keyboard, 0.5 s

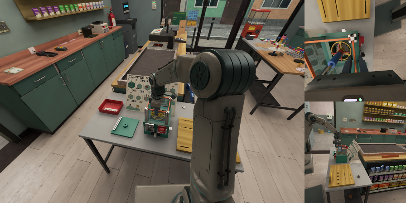R 28 534 508, 0 100 0, -22 0 -98, 20. Base. Head -1 41. Camera 734, 0 66 75, 100 0 0

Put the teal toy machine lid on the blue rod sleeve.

> a49 r40 w10 z36
